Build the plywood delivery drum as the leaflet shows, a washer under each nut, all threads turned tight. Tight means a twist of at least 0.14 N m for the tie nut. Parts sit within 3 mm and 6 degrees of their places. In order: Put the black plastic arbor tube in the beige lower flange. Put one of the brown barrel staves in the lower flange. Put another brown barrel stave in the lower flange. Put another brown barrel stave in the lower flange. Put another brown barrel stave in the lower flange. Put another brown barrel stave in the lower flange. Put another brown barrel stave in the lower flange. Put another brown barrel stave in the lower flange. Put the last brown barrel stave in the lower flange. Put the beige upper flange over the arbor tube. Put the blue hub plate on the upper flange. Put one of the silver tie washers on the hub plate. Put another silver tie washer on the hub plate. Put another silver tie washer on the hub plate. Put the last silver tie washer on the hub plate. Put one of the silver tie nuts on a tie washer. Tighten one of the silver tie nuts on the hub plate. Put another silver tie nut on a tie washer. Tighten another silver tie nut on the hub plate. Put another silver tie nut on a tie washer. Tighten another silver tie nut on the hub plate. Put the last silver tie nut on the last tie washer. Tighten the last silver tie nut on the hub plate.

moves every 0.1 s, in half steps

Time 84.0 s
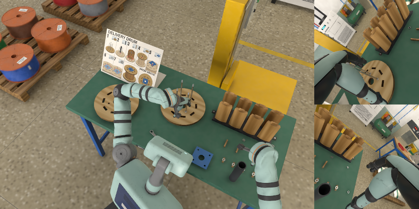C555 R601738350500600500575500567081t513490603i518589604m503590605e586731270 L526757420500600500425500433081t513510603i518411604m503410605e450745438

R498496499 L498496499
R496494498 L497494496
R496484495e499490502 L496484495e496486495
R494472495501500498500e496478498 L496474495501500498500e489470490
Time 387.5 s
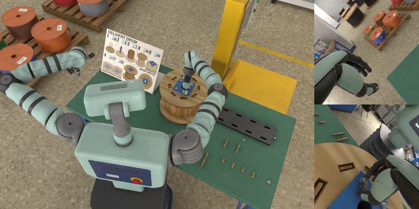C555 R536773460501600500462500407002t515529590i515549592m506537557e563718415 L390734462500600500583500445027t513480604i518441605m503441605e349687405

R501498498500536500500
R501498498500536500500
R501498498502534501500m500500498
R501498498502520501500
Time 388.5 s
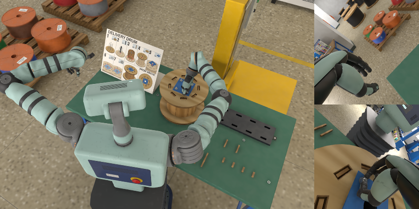C555 R536773460501600500440501420003t515528590i515549592m506538553e568724411 L390734462500600500583500445027t513480604i518441605m503441605e349687405

R503500495
hold
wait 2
R502500496500514500500
R502500496500528500500
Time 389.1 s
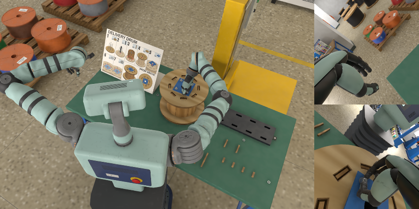C555 R536773460501600500436501423003t515528590i516549592m506538553e569725411 L390735462500600500583500445027t513480604i518441605m503441605e349687405

R502500496501532503500
R502500496501532503500
R502500496500532500500
R503500495500534500500
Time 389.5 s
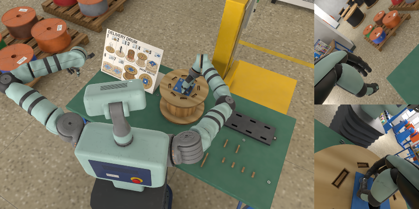C555 R536773460501600500418501443003t515528590i516549592m506538553e573730407 L390734462500600500583500445027t513480604i518441605m503441605e349687405

R503498495500534500500
R503498495500530500500
R503498495501518503500
hold
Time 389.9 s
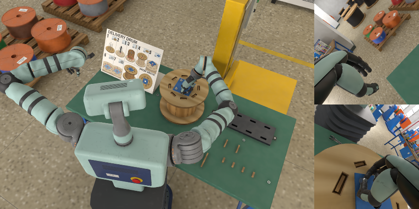C555 R536773460500600500409500458003t515528590i515549592m506538553e576734403 L390734462500600500583500445027t513480604i518441605m503441605e349687404

R501498494500502500500
hold
hold
R501500494500512500500
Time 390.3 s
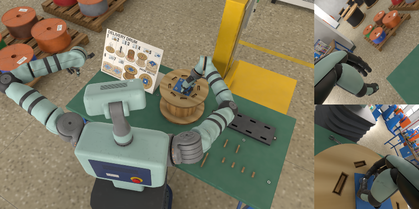C555 R536773460501600500408501460003t515528590i515549592m506538553e576734403 L390735463500600500583500445027t513480604i518441605m503441605e349687404

R501500494500524500500
R503500495500530500500
R503498495500530500500e507530481
R501498494502530501500
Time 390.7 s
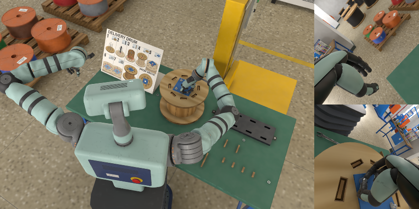C555 R536773460501600500402501480003t514528590i515548592m506538553e578738399 L390735462500600500583500445027t513480604i518441605m503441605e349687404

R501500494501530503500
R501500494499530502500
R501498494500528500500
R501498494500518500500
